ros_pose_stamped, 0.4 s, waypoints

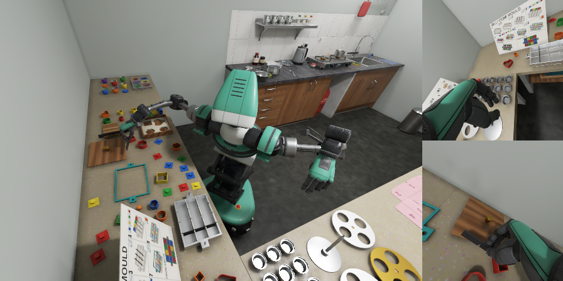R 417 -561 85, 3 -6 -100, 62 -78 7, 0, tips 15 41 124, 24 53 126, 6 54 125, -10 43 56, -22 42 51. L 376 414 280, -1 -1 -100, -100 0 1, 11, tips 15 -34 124, 24 -60 126, 6 -60 126, -10 -40 66, -21 -39 60. Base. Camera 970 285 854, -69 -35 -64, -50 86 7
right_pose: {position: {x: 0.4174, y: -0.5613, z: 0.0851}, orientation: {x: 0.944, y: 0.327, z: 0.006, w: 0.035}}
right_gripper: {position: 0.0000}
right_thumb: {thumb_x: 0.0148, thumb_y: 0.0407, thumb_z: 0.1242}
right_index: {index_x: 0.0241, index_y: 0.0535, index_z: 0.1256}
right_middle: {middle_x: 0.0058, middle_y: 0.0536, middle_z: 0.1253}
right_ring: {ring_x: -0.0099, ring_y: 0.0428, ring_z: 0.0558}
right_little: {little_x: -0.0219, little_y: 0.0420, little_z: 0.0511}
left_pose: {position: {x: 0.3758, y: 0.4140, z: 0.2803}, orientation: {x: 0.708, y: -0.706, z: 0.001, w: 0.007}}
left_gripper: {position: 0.0112}
left_thumb: {thumb_x: 0.0150, thumb_y: -0.0341, thumb_z: 0.1242}
left_index: {index_x: 0.0242, index_y: -0.0603, index_z: 0.1258}
left_middle: {middle_x: 0.0064, middle_y: -0.0602, middle_z: 0.1257}
left_ring: {ring_x: -0.0100, ring_y: -0.0400, ring_z: 0.0661}
left_little: {little_x: -0.0211, little_y: -0.0389, little_z: 0.0598}
base: {forward: 0.0000, left: 0.0000, turn_left: 0.000}

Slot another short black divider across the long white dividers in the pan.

right_pose: {position: {x: 0.4347, y: -0.4699, z: 0.0859}, orientation: {x: 0.846, y: 0.532, z: 0.014, w: 0.031}}
right_gripper: {position: 0.0004}
right_thumb: {thumb_x: 0.0170, thumb_y: 0.0580, thumb_z: 0.1172}
right_index: {index_x: 0.0216, index_y: 0.0444, index_z: 0.1215}
right_middle: {middle_x: 0.0053, middle_y: 0.0452, middle_z: 0.1212}
right_ring: {ring_x: -0.0100, ring_y: 0.0430, ring_z: 0.0556}
right_little: {little_x: -0.0215, little_y: 0.0420, little_z: 0.0512}
left_pose: {position: {x: 0.3760, y: 0.4140, z: 0.2800}, orientation: {x: 0.708, y: -0.706, z: 0.001, w: 0.007}}
left_thumb: {thumb_x: 0.0150, thumb_y: -0.0342, thumb_z: 0.1242}
left_index: {index_x: 0.0242, index_y: -0.0610, index_z: 0.1258}
left_middle: {middle_x: 0.0064, middle_y: -0.0605, middle_z: 0.1257}
left_little: {little_x: -0.0208, little_y: -0.0389, little_z: 0.0599}
base: {forward: -0.0001, left: -0.0001, turn_left: 0.000}
